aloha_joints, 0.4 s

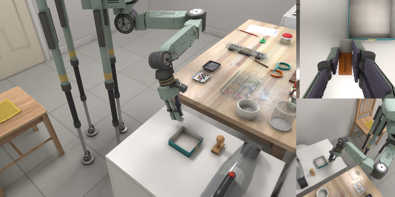R joints 17 96 94 114 110 83 -88, 421 -506 75, 29 -29 -91, -71 -70 0, 21. Torso joints 579. Camera 250 -1193 738, 5 77 -64, 100 -8 -1
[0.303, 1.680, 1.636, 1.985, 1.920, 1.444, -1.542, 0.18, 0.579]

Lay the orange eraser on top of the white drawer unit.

[0.218, 1.638, 1.713, 2.125, 2.009, 1.423, -1.617, 0.16, 0.579]
